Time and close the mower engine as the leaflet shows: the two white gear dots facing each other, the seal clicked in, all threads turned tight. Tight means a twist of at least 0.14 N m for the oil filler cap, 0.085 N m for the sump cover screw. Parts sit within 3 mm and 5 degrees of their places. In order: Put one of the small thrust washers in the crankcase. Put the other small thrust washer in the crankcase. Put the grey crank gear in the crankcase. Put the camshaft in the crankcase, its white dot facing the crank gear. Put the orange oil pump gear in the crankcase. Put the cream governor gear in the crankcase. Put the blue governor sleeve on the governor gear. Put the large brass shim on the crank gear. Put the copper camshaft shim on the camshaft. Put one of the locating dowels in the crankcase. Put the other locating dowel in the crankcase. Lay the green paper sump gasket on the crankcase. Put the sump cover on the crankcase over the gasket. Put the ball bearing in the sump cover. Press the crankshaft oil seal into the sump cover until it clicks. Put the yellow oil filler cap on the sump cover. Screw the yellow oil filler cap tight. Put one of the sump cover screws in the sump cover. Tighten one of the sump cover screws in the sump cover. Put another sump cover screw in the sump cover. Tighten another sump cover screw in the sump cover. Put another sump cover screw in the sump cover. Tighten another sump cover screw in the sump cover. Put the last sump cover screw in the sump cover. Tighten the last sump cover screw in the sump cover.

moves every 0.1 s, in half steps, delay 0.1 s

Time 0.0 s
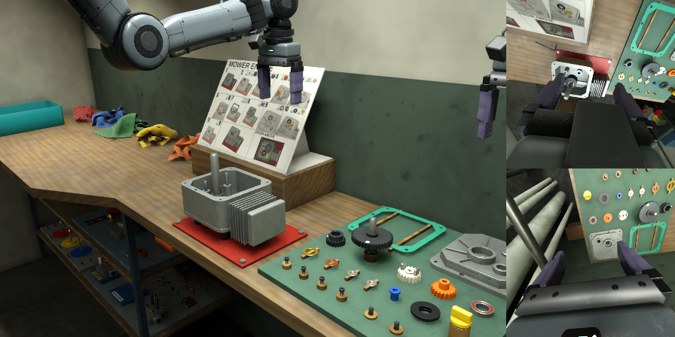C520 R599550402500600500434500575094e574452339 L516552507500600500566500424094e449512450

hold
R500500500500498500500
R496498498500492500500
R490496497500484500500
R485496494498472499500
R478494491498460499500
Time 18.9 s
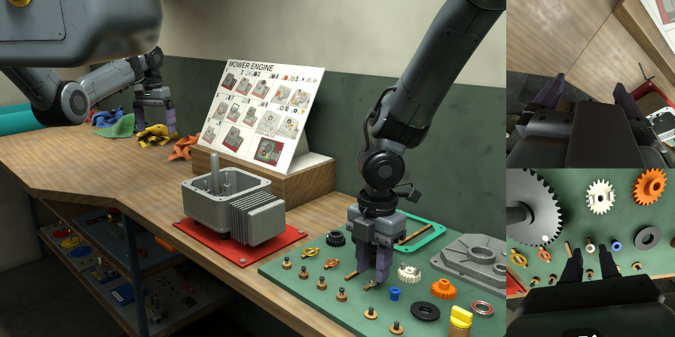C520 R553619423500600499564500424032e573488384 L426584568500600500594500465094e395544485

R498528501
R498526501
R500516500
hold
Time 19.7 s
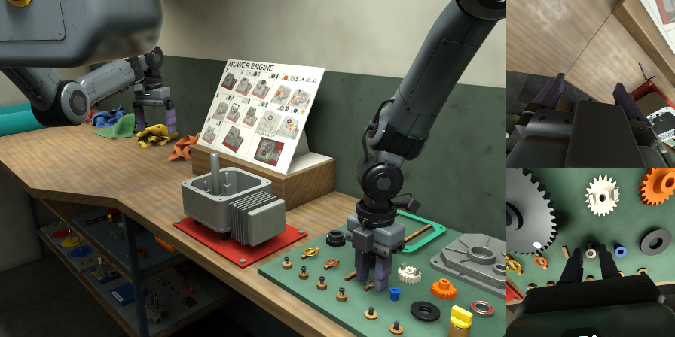C520 R553624423500600501564501423032e573490387 L426584568500600500594500465094e395544485

hold
hold
hold
R500500500500500500493
R500500500500500500504
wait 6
R498482501499500498500
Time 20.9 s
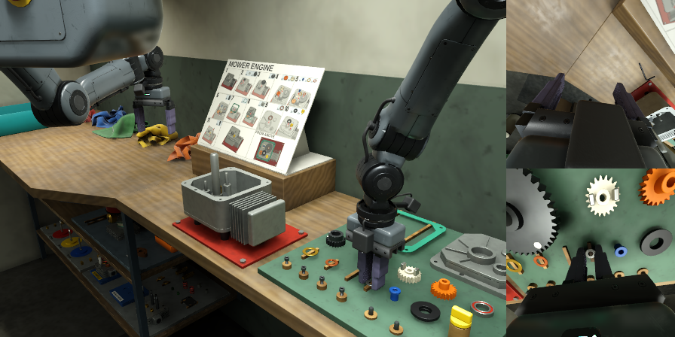C520 R553624423500600501564501423019e573490387 L426584568500600500594500465094e395544485

R492462506497502499500
R477458523497512499500
R455460545500520500500
R435458561500526500500
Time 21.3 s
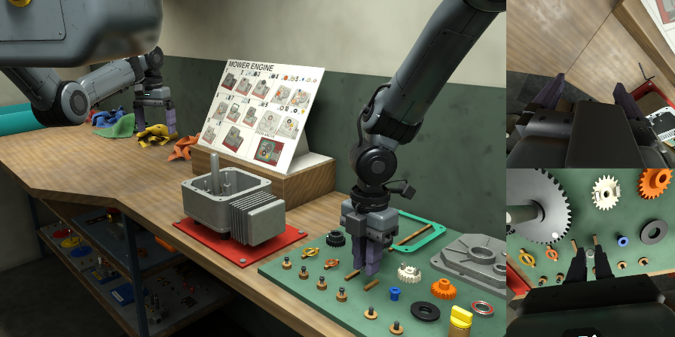C520 R548615428500600500557500418019e573488387 L426584568500600500594500465094e395544485

R424454570500532500500
R420452575500536500500
R419452576500536500500e497512589
R418452575498534501500e492510599
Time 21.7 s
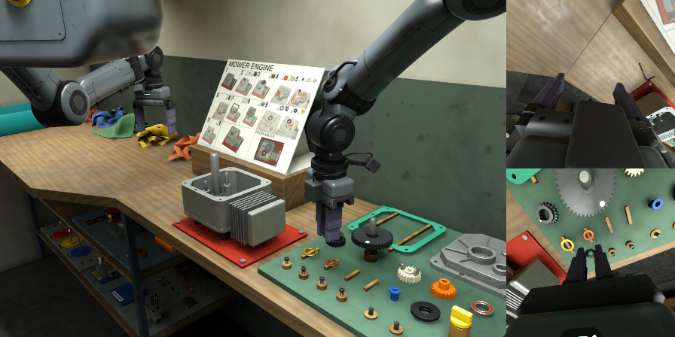C520 R530605444500600500535500406019e573491402 L426584568500600500594500465094e395544485

R420452575498534501500e484510605
R420452575500536500500
R418452575500536500500
R418452575498536501500
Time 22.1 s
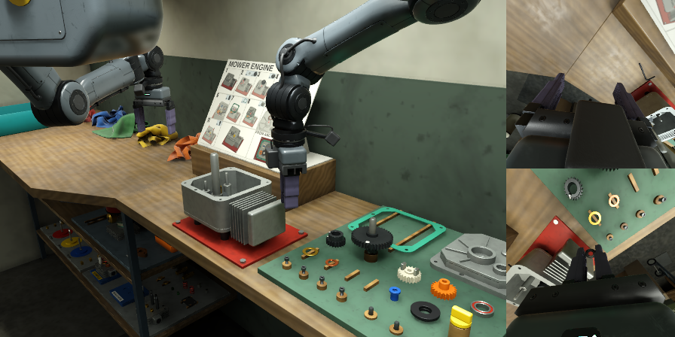C520 R513594461500600500509500400019e568493425 L426584568500600500594500465094e395544485

R419452576498536501500e453482613
R419452573500536500500e444460617
R420452575500536500500e435450611
R419452573500536500500e427444602 L500500500
